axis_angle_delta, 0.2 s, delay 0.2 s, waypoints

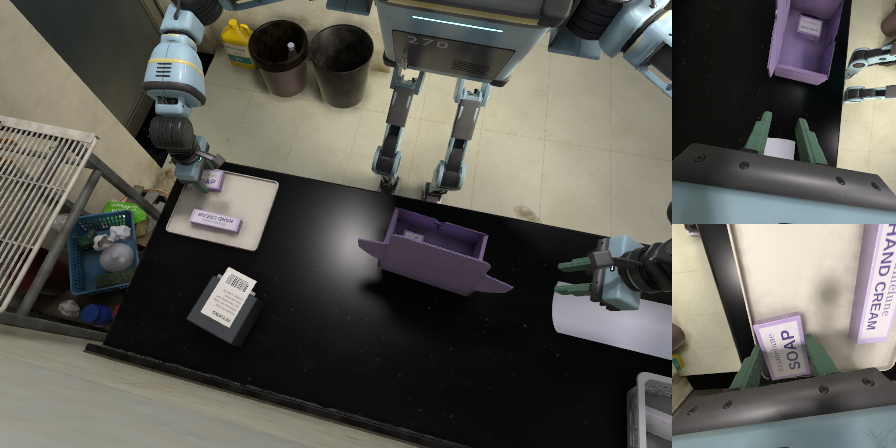R 465 -534 25, 0 0 -100, 99 17 0, 55. L 557 305 200, -2 -42 -91, -100 7 0, 35. Base. Camera 845 -9 941, -35 -16 -92, -28 96 -5

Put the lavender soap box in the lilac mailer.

right position: 0.0 0.2 6.2; gripper: 5.2
left position: 0.0 0.0 0.0
base: 0.0 0.0 0.0
